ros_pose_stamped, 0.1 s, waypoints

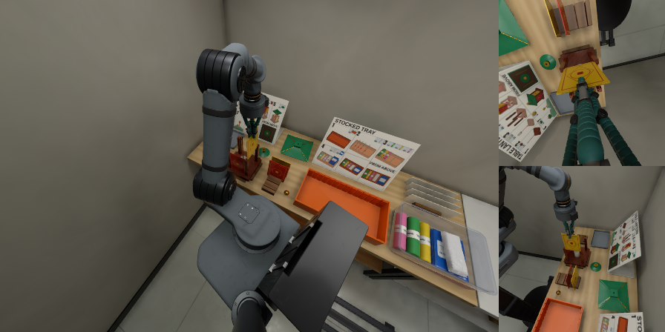R 355 -314 307, -1 0 -100, -67 74 0, 7. Camera -13 116 882, 37 -42 -83, -75 -67 0
pose: {position: {x: 0.3546, y: -0.3143, z: 0.3065}, orientation: {x: 0.362, y: -0.932, z: 0.000, w: 0.005}}
gripper: {position: 0.0075}

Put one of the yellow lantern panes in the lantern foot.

pose: {position: {x: 0.3545, y: -0.3146, z: 0.2405}, orientation: {x: 0.363, y: -0.932, z: 0.004, w: 0.000}}
gripper: {position: 0.0000}
